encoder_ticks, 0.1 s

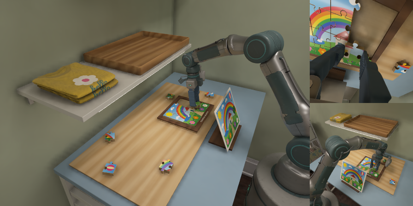R joints 8 35 84 -5 72 158, 593 -96 61, -19 -6 -98, 28 -96 0, 44. Torso joints 18. Base. Camera 45 783 694, 60 -59 -54, -71 -70 -1
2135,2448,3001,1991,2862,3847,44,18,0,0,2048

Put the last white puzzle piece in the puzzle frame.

2133,2451,2996,1995,2866,3860,35,18,0,0,2048
